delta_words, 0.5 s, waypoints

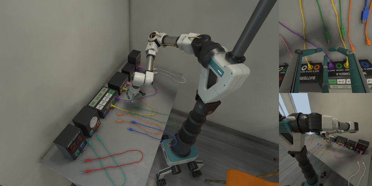R -31 952 819, -17 97 18, -88 -7 -47, 25, tips 0 -19 200, 16 9 199, -16 10 200. Base. Camera 1029, 3 73 68, 100 -4 0

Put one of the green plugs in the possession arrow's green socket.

R right 43 down 11 near 14 tipnear 3 cw 24 tipleft 2t500499501i500500500m500500500 B500500500
